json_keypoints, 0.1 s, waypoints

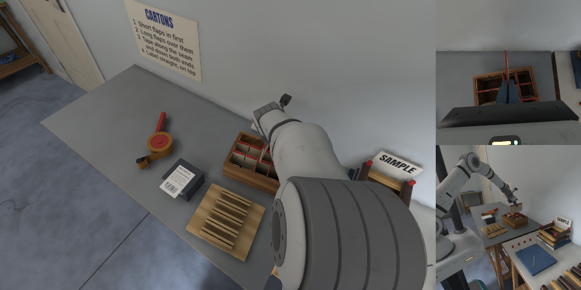R -95 726 211, 9 53 -84, 99 -15 0, 2. Base. Head 111 53. Camera -102 219 786, -21 56 -80, 93 36 0
{"arm": {"points": [-105.6, 661.9, 312.2, -106.2, 727.5, 211.2, -84.6, 724.2, 211.2]}, "base": [0.0, 0.0, 0.000], "head": [1.937, 0.933]}

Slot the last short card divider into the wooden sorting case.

{"arm": {"points": [-106.5, 661.4, 311.9, -106.1, 727.2, 211.0, -86.4, 724.2, 211.1]}, "base": [2.2, 3.3, 0.079], "head": [1.927, 0.933]}
